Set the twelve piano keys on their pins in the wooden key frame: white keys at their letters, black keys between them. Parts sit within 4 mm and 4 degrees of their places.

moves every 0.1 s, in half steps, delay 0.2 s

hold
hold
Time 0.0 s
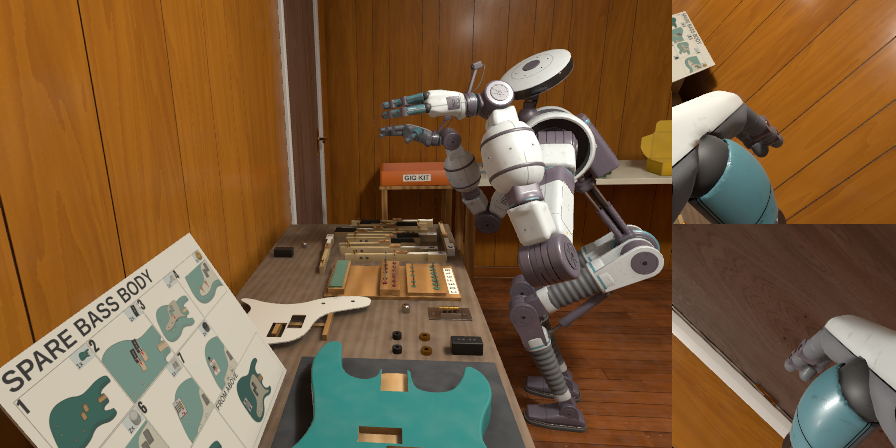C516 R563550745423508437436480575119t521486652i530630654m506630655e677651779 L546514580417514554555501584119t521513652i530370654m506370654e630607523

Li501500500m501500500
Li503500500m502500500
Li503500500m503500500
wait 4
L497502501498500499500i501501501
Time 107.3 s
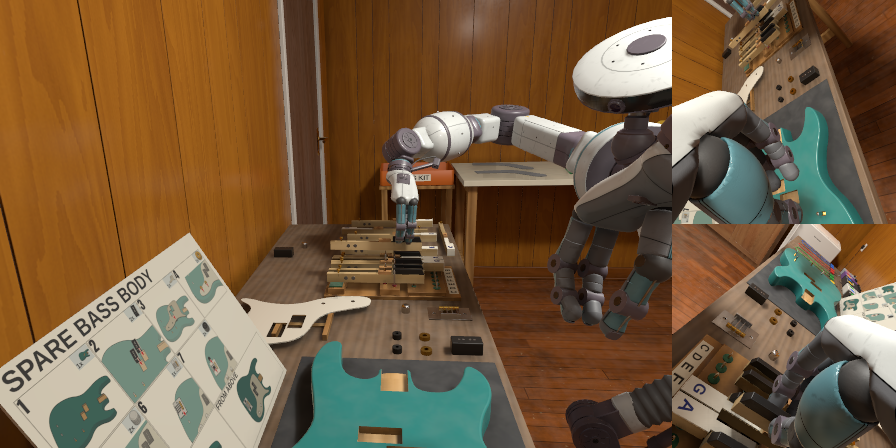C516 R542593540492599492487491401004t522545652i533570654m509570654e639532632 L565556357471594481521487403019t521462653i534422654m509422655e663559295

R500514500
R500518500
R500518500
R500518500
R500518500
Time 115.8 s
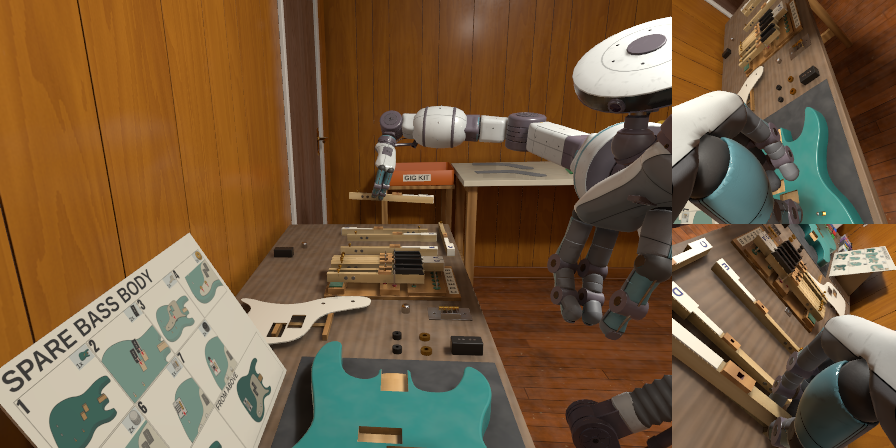C516 R536587646470595504487500401007t521543653i534570655m509571654e656539636 L565556357471594481521487403019t521462653i534422654m509422655e663559295

R482500368e510512502
R483500369
R482502371496498502500
R481502370
R481502370
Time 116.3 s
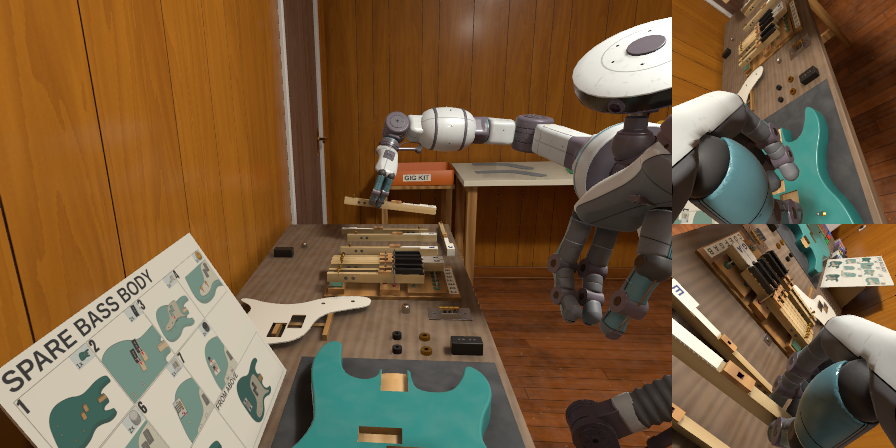C516 R532587613465594504486499401007t521543653i534570655m509571654e661541637 L565556357471594481521487403019t521462653i534422654m509422655e662559295

R482500368496498499500
R482500368
R481502370496500499500
R481502370495500497500e437480486
R479502369495500494500
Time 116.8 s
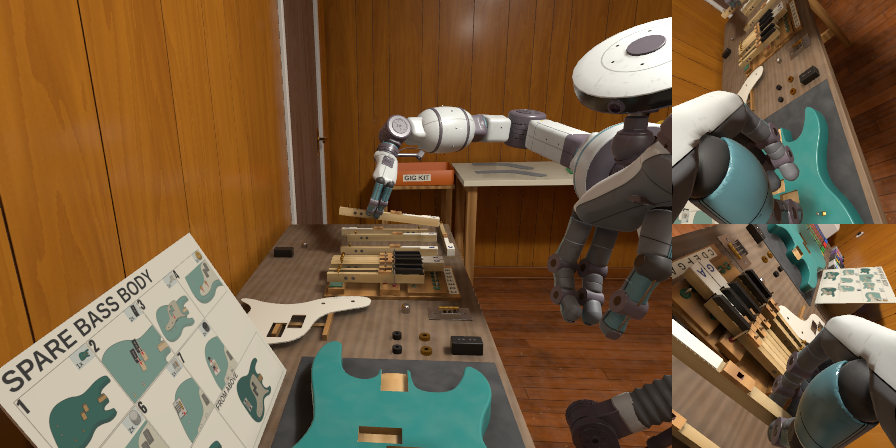C516 R527586580465593502487497401007t521543653i534570655m509571654e653536635 L565556357471594481521487403019t521462653i534422654m509422655e662559295

R478504370496498492500
R479504376496498492500
R484514387
R487524406497500498500
R491538435
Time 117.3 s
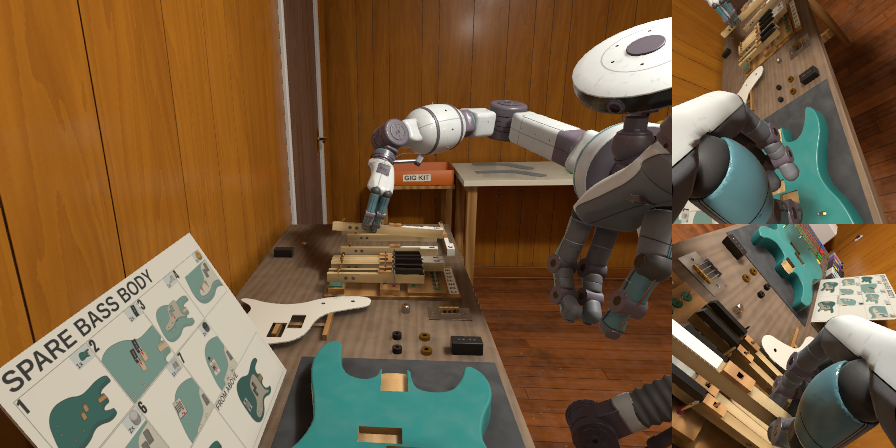C516 R522587547470595500487496401007t521543653i534570655m509571654e634528630 L565556357471594481521487403019t521462653i534422654m509422655e662559295

R495544465
R497534486
hold
hold
hold
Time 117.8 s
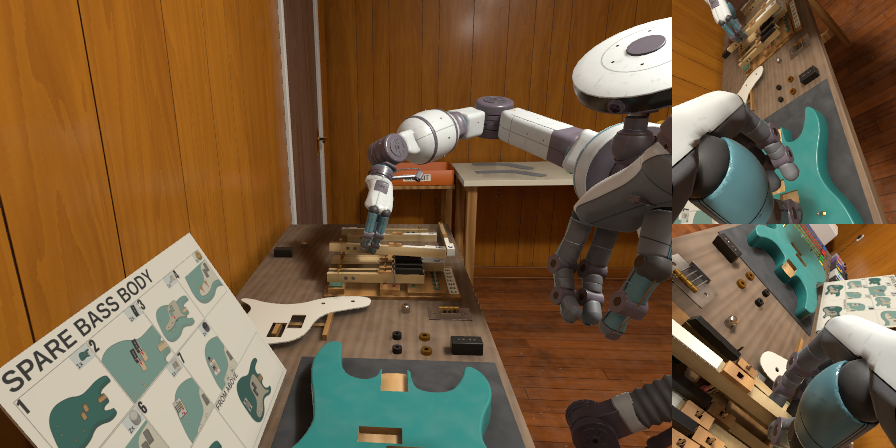C516 R520595532471596499487495401007t521543653i534570655m509571654e624526626 L565556357471594481521487403019t521462653i534422654m509422655e662559295

R498504499501500496500
R496508499502500494500
R496512499
R500512500
R503514499
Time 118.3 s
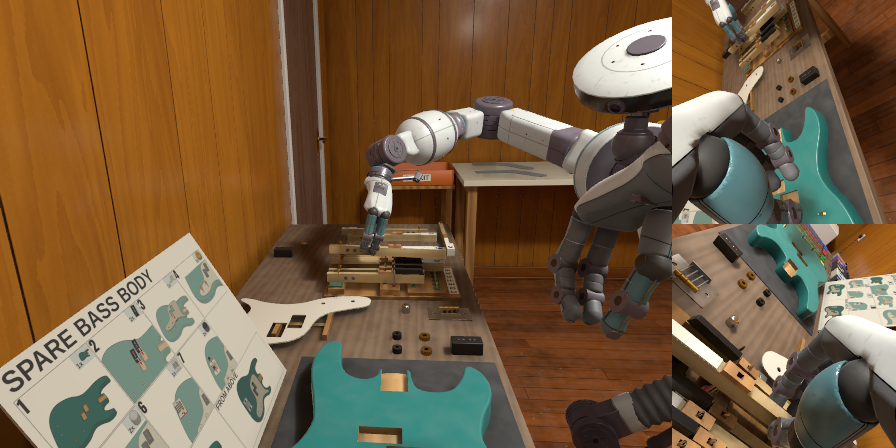C516 R519596532473596499487495401007t521543653i534570655m509571654e623526625 L565556357471594481521487403019t521462653i534422654m509422655e662559295

R500516500
R500518500
R500518500
R500516500
R500514500
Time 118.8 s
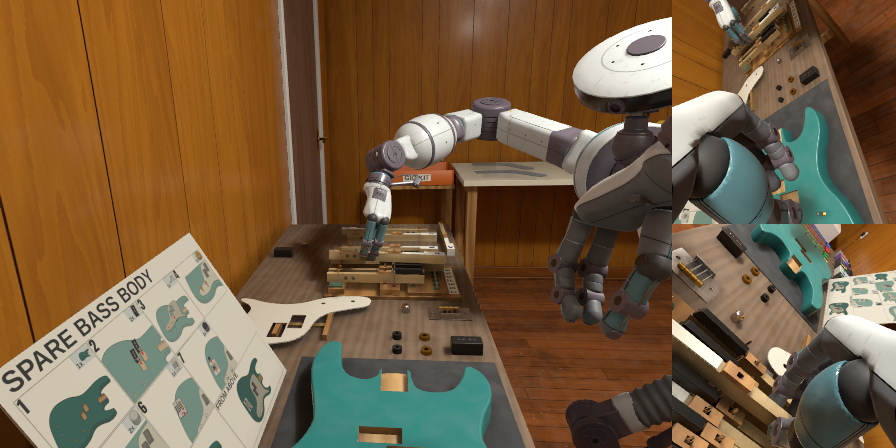C516 R519600532473596499487496401007t521543653i534570655m509571654e622527625 L565556357471594481521487403019t521462653i534422654m509422655e662559295

R500508500
hold
hold
R500500500t501512496i499493497m500495498
Rt500504499i500498499m500498499
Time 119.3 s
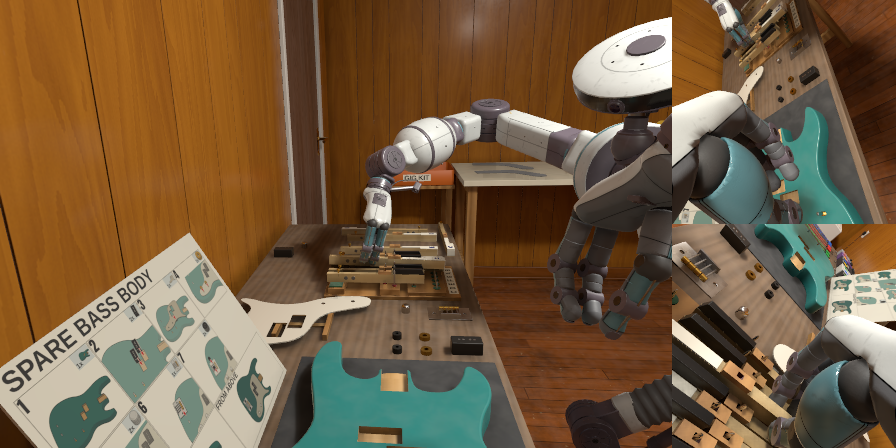C516 R519603532473596499487496401007t521543653i534570655m509571654e621528625 L565556357471594481521487403019t521462653i534422654m509422655e662559295

Rt500499500i500501500m500501500
hold
Ri500501500m500501500
Rt500499500i500501500m500501500
Rt500497500i500503500m500503500
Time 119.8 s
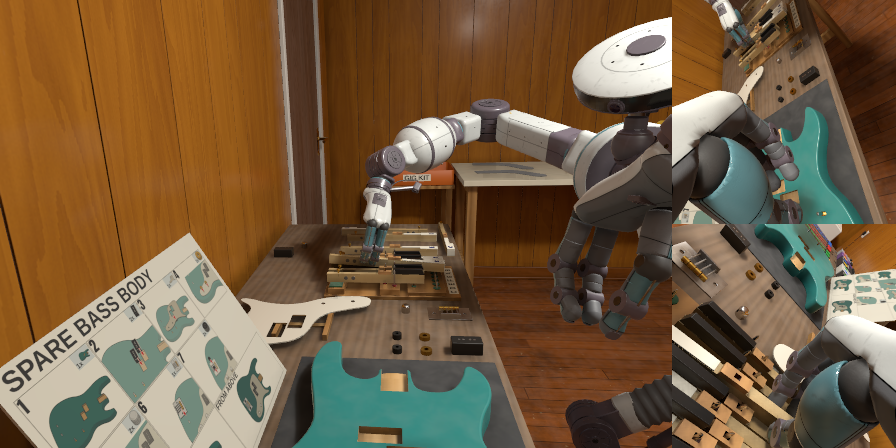C516 R519603532473596499487496401010t521541653i534572655m509572654e621528625 L565556357471594481521487403019t521462653i534422654m509422655e662559295

Rt500496500i500506500m500505500
hold
Rt500499500
hold
hold
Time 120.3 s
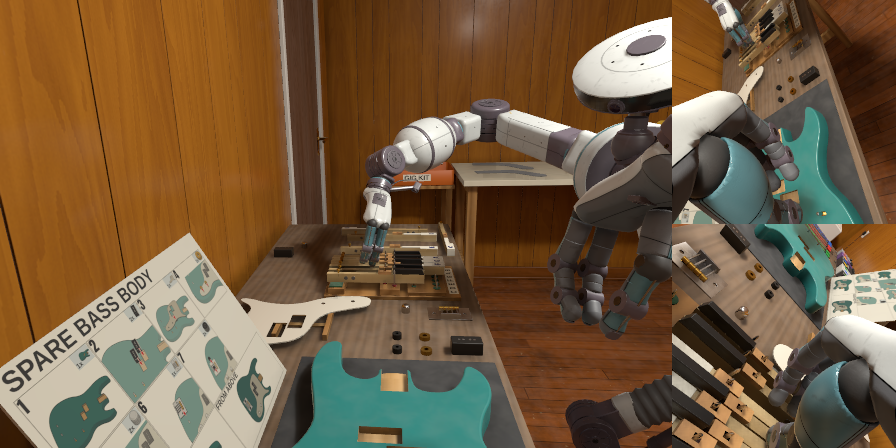C516 R519603532473596499487496401018t521538653i534577655m509577654e621528625 L565556357471594481521487403019t521462653i534422654m509422655e662559295

R500498500
R500482500
R500468500
R500474500
R500490500
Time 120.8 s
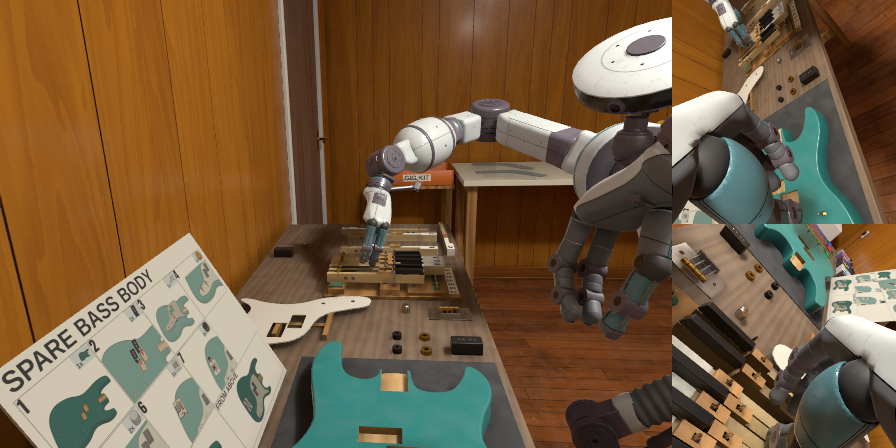C516 R519602532473596499487496401019t521538653i534578655m509578654e622527625 L565556357471594481521487403019t521462653i534422654m509422655e662559295

hold
hold
hold
R504484522
R506468548502502501500
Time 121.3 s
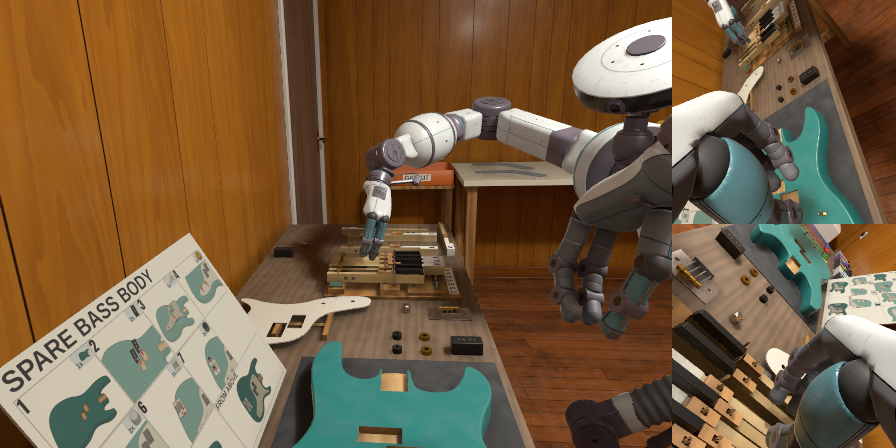C516 R519598532473596499487496401019t521538653i534578655m509578654e622526625 L565556357471594481521487403019t521462653i534422654m509422655e662559295

R512470581507502505500
R516484606513502509500e568518528
R518496625514502507500
R517500633512502504500
R516504635508502498500
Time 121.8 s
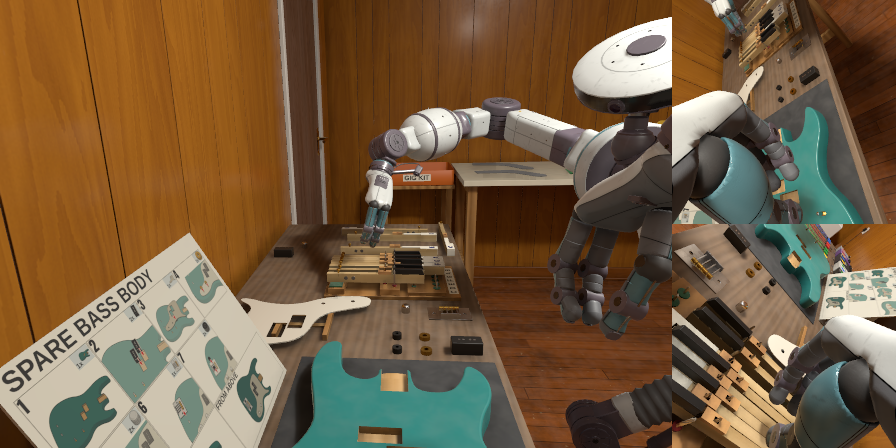C516 R521593547470595504486500401019t521538653i534578655m509578654e633528629 L565556357471594481521487403019t521462653i534422654m509422655e662559295

R514508631503502495500
R512524616496500492500
R509542596491500492500
R506556562492500494500
R501556530
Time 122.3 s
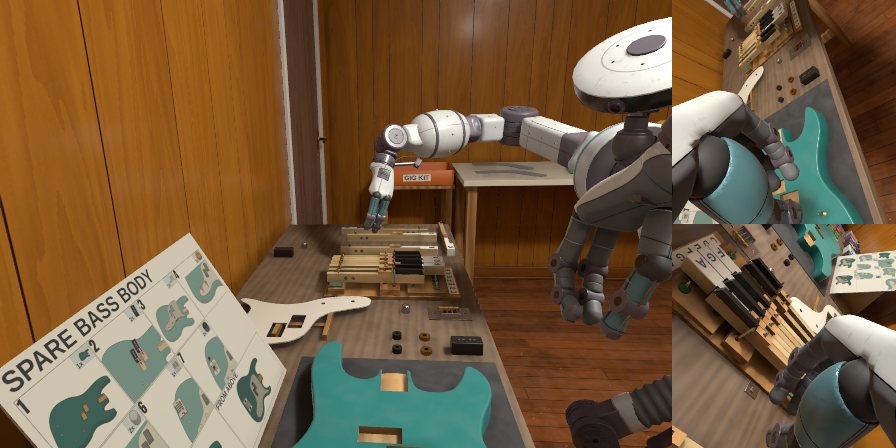C516 R526595580470595507485503401019t521538653i534578655m509578654e648534634 L565556357471594481521487403019t521462653i534422654m509422655e662559295

R502536508
R500514500
R500500500
hold
hold
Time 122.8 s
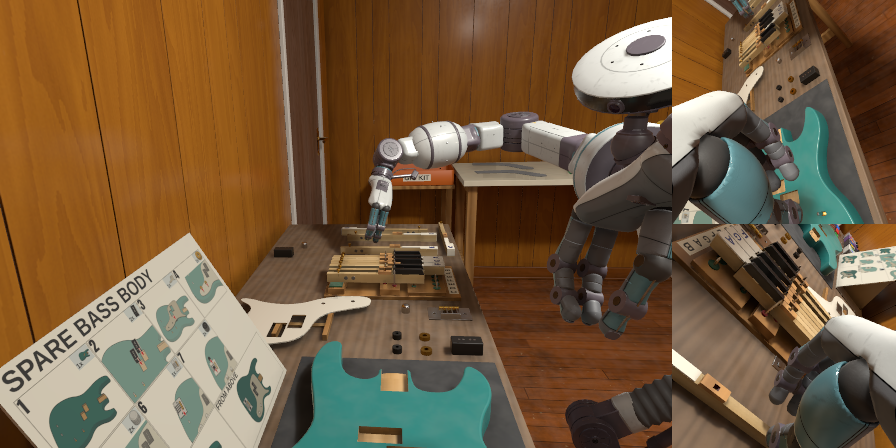C516 R527606588473596504486500401019t521538653i534578655m509578654e649538635 L565556357471594481521487403019t521462653i534422654m509422655e662559295

hold
R500512500
R502526501
R503538502
R502538501500498500500
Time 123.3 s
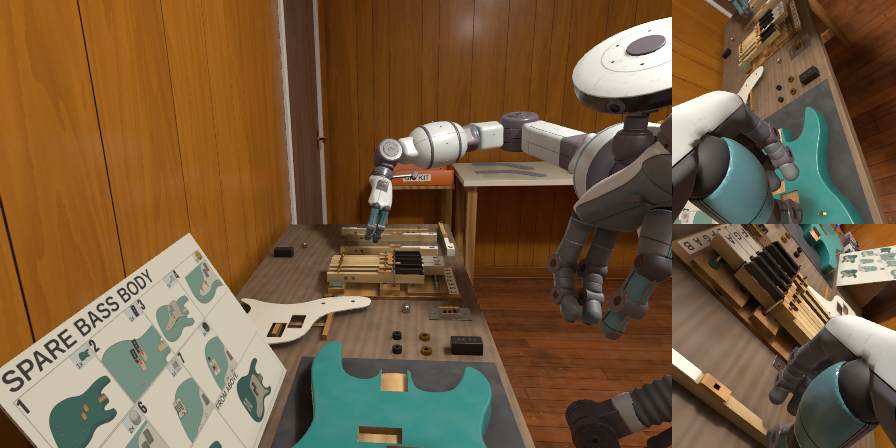C516 R527606588473596504485500401019t521538653i534578655m509578654e649538635 L565556357471594481521487403019t521462653i534422654m509422655e662559295

R500534500
R500526500
R500516500
hold
hold
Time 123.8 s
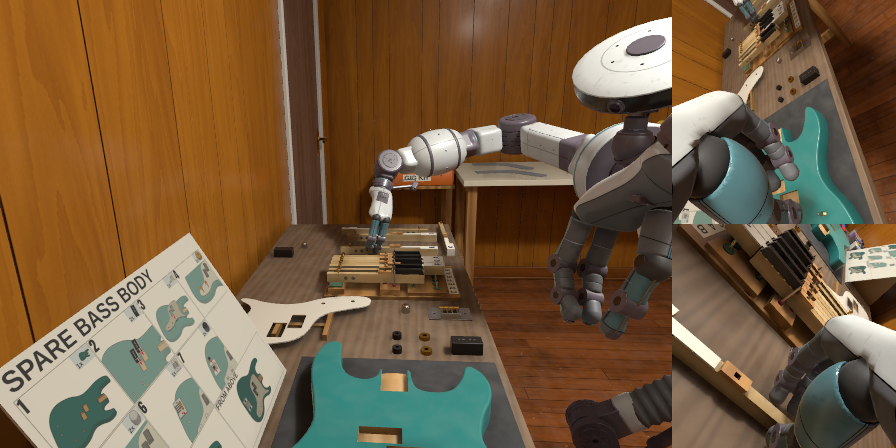C516 R527615589473596504486500401019t521538653i534578655m509578654e648540635 L565556357471594481521487403019t521462653i534422654m509422655e662559295

hold
Rt500505500i500496500m500497500
Rt500506500i500494500m500495500
Rt500506500i500494500
Rt500505500i500494500m500495500
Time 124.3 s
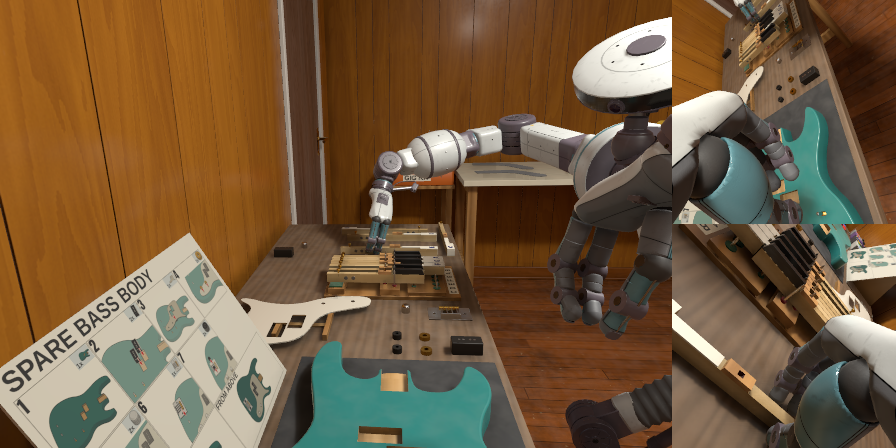C516 R527616589473596504486500401015t521540653i534576655m509576654e648540635 L565556357471594481521487403019t521462653i534422654m509422655e662559295

Rt500501500i499498500m500499500
Rt501507498i499496499m500498499
Rt502513495i498494497m499496497
Rt502518494i498492497m499493497
R500486500m499493497e502504501
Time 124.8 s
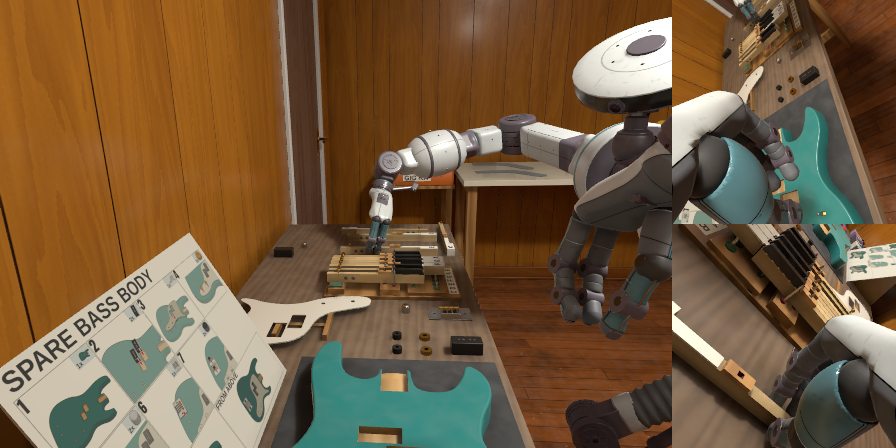C516 R527616589473596504486500401008t521543654i534572655m509573654e648540635 L565556357471594481521487403019t521462653i534422654m509422655e662559295

R501458498i499491497m500492497
R502426497
R500400493
R498396472501500503500
R494402442500500507500
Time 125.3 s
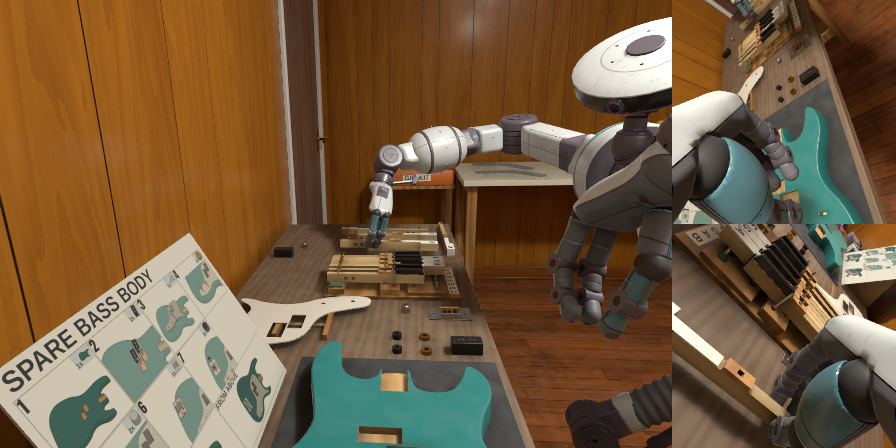C516 R527608588472596504486500401007t521545653i534572655m509572654e649540635 L565556358471594481521487403019t521462653i534422654m509422655e662559295

R490426413500500510500
R487456392499500512500
R485484378499498509500e459482489
R483496374e447480485
R483502374496498499500
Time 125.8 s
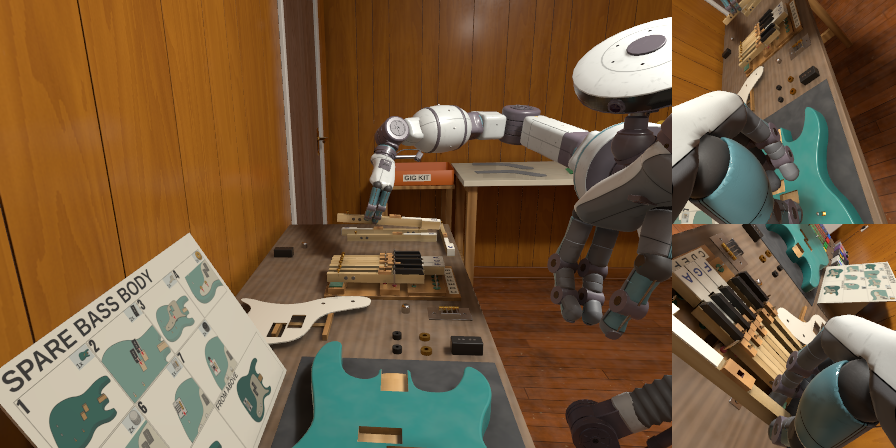C516 R525587572466594504486499401007t521545653i534572655m510572654e648532634 L565556357471594481521487403019t521462653i534422654m509422655e662559295

R482502375495498494500
R482508385495498489500
R483518398496498488500
R489532424497498491500
R493544454
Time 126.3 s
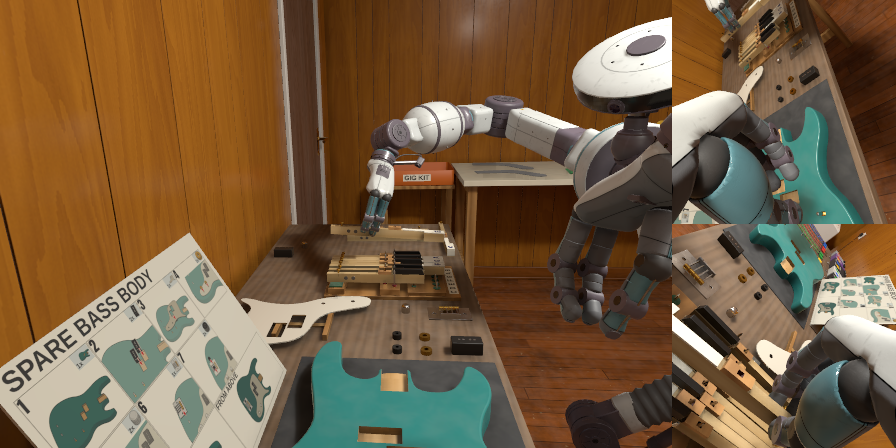C516 R520587538470595502487498401007t521545653i534572655m510572654e626523626 L565556357471594481521487403019t521462653i534422654m509422655e662559295

R498538479
R500520493497500501500
hold
hold
hold
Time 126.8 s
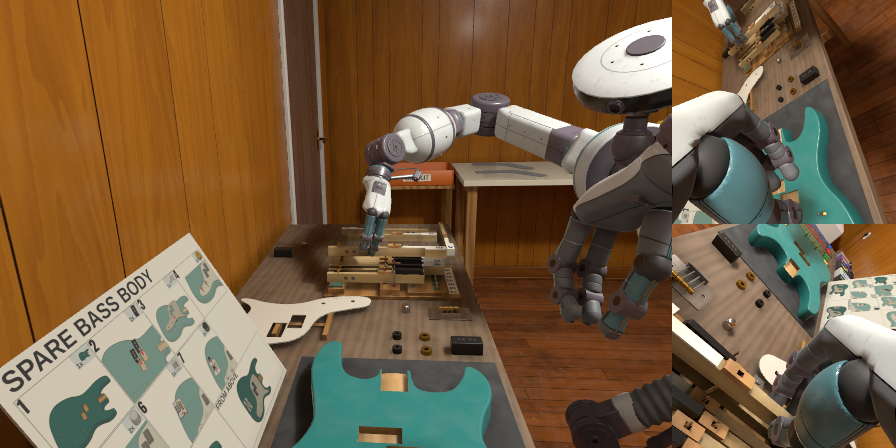C516 R519595529472596501488497401007t521545653i534572655m510572654e620523623 L565556358471594481521487403019t521462653i534422654m509422655e662559295

R501504503499502502500
R501508503498504503500
R501512503
R500512500
R501514498
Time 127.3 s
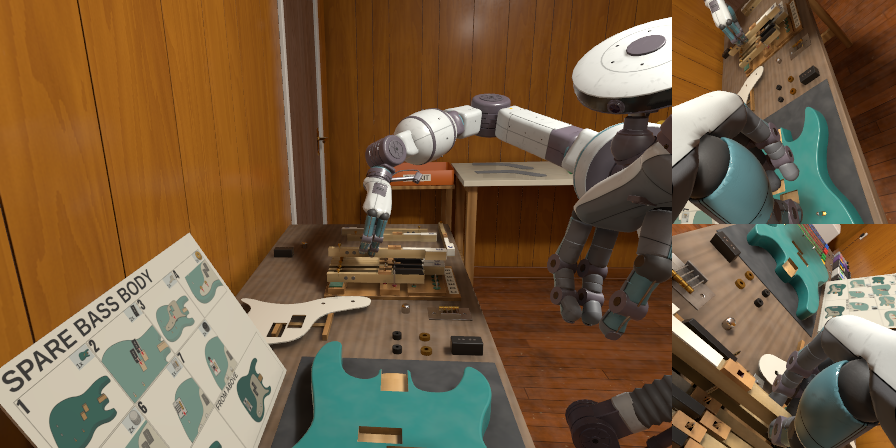C516 R519596529471596500487496401007t521545653i534572655m510572654e621524624 L565556357471594481521487403019t521462653i534422654m509422655e662559295

R501516498
R500518500
R500518500
R500516500
R502516501
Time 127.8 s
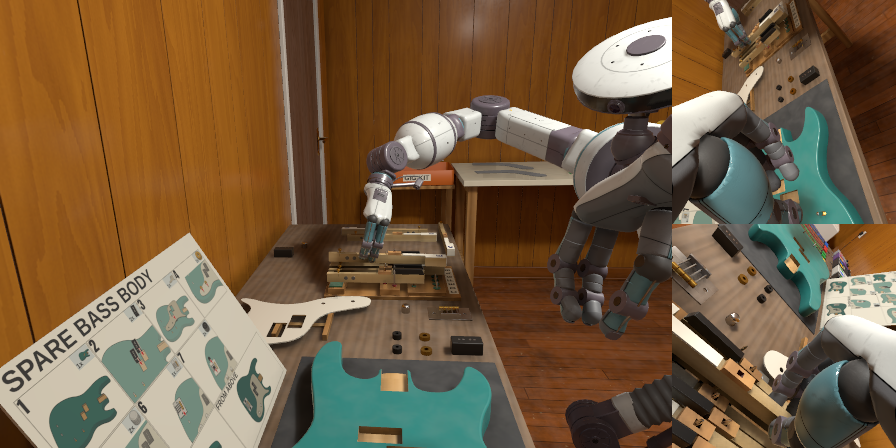C516 R519600529471596500486495401007t521545653i534572655m510572654e620526624 L565556357471594481521487403019t521462653i534422654m509422655e662559295

hold
hold
hold
hold
R500500500t501512497i499493498m499494498
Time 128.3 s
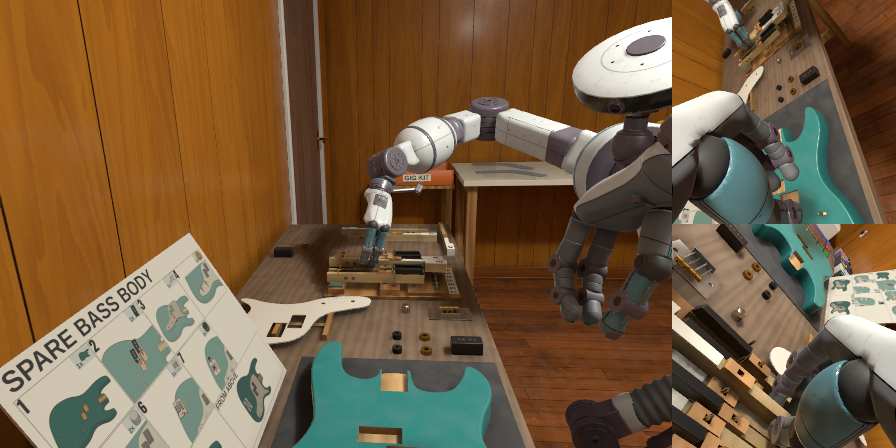C516 R519603529471596500486496401007t521545653i534572655m510572654e620526624 L565556357471594481521487403019t521462653i534422654m509422655e662559295

Rt500504499i499498499m500498499
Rt500499500i500501500m500501500
hold
Ri500501500m500501500
Rt500500499i500501500m500501500
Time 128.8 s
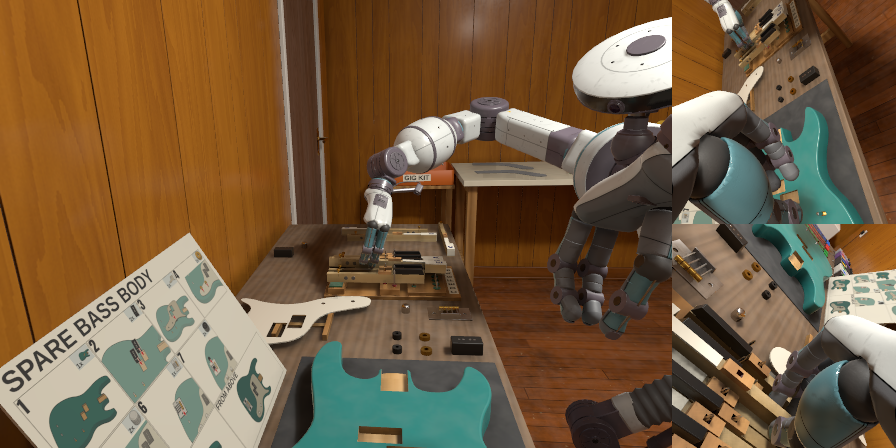C516 R519603529471596500486495401009t521543653i534573655m510573654e620526624 L565556357471594481521487403019t521462653i534422654m509422655e662559295

Rt500497500i500503500m500503500
Rt500495500i500505500m500504500
Ri500504500
hold
hold
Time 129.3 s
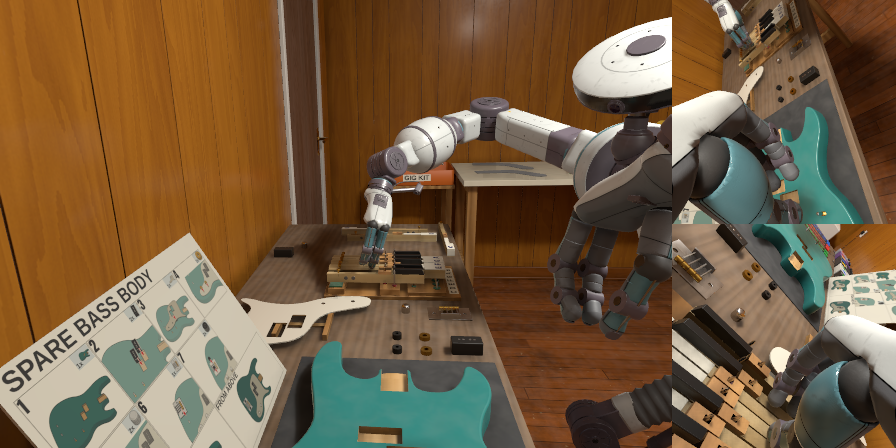C516 R519603529471596500486495401017t521540653i534577655m510577654e620526624 L565556357471594481521487403019t521462653i534422654m509422655e662559295

Rm499500500
R500498500i499499499
R500482500
R500468500
R500474500
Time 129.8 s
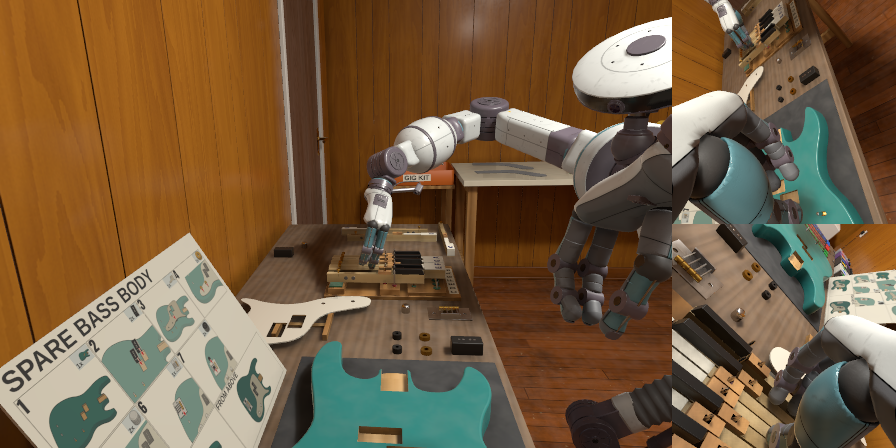C516 R519603529471596500486495401019t521538653i534578654m509578654e621526624 L565556357471594481521487403019t521462653i534422654m509422655e662559295

hold
hold
R498500499
hold
hold
